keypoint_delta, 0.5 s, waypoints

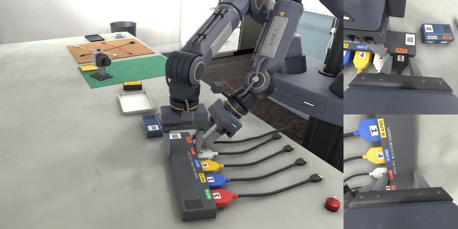R 35 450 616, 1 100 0, -99 1 -14, 70. L 84 462 672, -66 74 -10, -15 0 99, 44. Camera 488, 1 49 87, 100 -1 0

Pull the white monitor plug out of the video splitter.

R501500499479500498518499502 L525477473500499494500500503
